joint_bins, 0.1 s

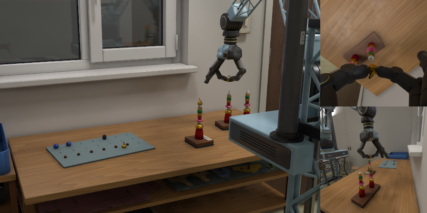R joints 22 35 14 92 -9 54 -47, 759 -147 236, 0 1 -100, 74 67 1, 13, tips 0 -21 157, 30 97 176, 0 15 159, -30 107 171. Torso joints 485. Base. Camera -875 940 629, 88 -39 -26, -41 -91 0

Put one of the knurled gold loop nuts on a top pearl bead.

128 128 128 128 128 128 128 0 128 128 128 128 128 128 128 128 128 128 128 128 128 128 128 128
